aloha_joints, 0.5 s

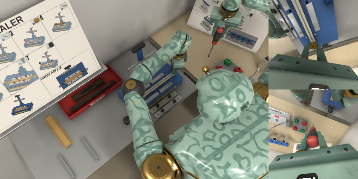R joints 154 61 -115 110 -106 129 -128, 410 -316 285, 0 0 -100, 78 63 0, 29. L joints 97 -14 -81 69 -138 121 102, 452 -139 102, 0 0 -100, 88 -48 0, 23. Torso joints 267. Base. Camera 1 392 1096, 41 -27 -87, -55 -83 1
[1.701, -0.237, -1.413, 1.205, -2.405, 2.112, 1.780, 0.21, 2.683, 1.061, -2.016, 1.922, -1.846, 2.246, -2.240, 0.26, 0.267, 0.000, 0.000, 0.000]

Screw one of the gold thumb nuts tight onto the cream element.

[1.666, -0.233, -1.427, 1.214, -2.419, 2.086, 1.798, 0.00, 2.683, 1.060, -2.016, 1.922, -1.846, 2.247, -2.240, 0.00, 0.267, 0.000, 0.000, 0.000]
